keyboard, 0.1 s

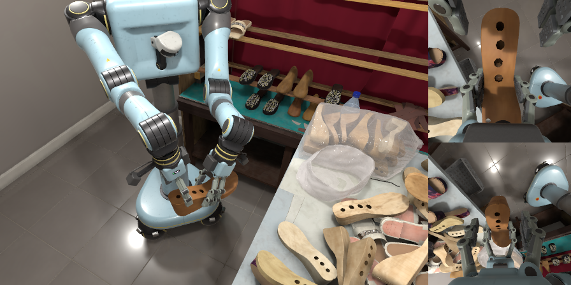R -91 620 495, 13 99 9, -54 -1 84, 80. L -33 684 529, -42 87 -25, -53 0 85, 57. Camera 895, 0 67 74, 100 0 0

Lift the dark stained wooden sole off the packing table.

R> d1 f10 w1 x7 L> x25
